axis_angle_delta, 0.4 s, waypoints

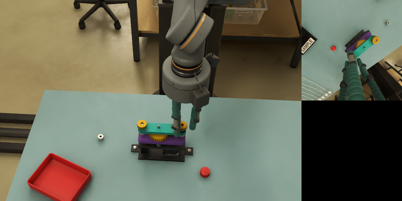R 600 -27 121, 0 0 -100, 2 -100 0, 35. Base. Camera 1155 -46 857, -65 -7 -76, -8 100 -2

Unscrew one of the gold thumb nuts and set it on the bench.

rotation: -0.01 0.00 -1.00 51.7
